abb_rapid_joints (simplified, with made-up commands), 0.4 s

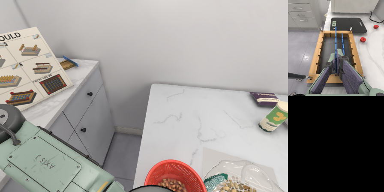R joints -64 100 -85 88 -53 51 -36, -145 527 83, -77 0 -64, -1 100 0, 2. Torso joints 615. Base. Head 9 43. Camera 238 13 450, 73 11 -68, 15 -99 0
MoveAbsJ [-64.4,100.4,-85.1,87.6,-52.9,51.5,-36.0], v10, fine, tool0;
g_MoveTo 2.4;
Set_torso [614.6];
Set_base [0.0,0.0,0.0];
Set_head [8.5,42.8];

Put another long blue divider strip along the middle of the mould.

MoveAbsJ [-64.0,100.8,-85.8,87.9,-52.2,50.8,-36.5], v10, fine, tool0;
g_MoveTo 0.0;
Set_base [0.2,0.1,0.0];
